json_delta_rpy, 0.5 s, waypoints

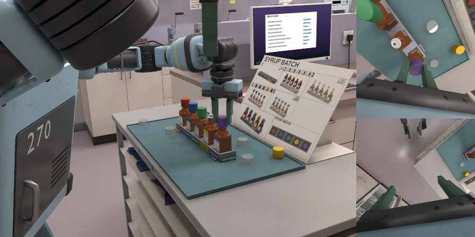R 425 -75 400, 0 0 -100, 0 100 0, 110. L 458 346 131, 0 0 -100, 92 -39 1, 31. Base. Camera 425 -631 457, -10 95 -31, 100 9 -5

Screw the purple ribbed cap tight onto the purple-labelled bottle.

{"right": {"position": {"x": 0.3, "y": 0.1, "z": 0.2}}, "left": {"position": {"x": -0.6, "y": 0.1, "z": -2.4}, "rotation": {"roll": 0.4, "pitch": -0.3, "yaw": -59.3}, "grip": 0.19}, "base": {"forward": 0.1, "left": 0.0, "turn_left": 0.0}}
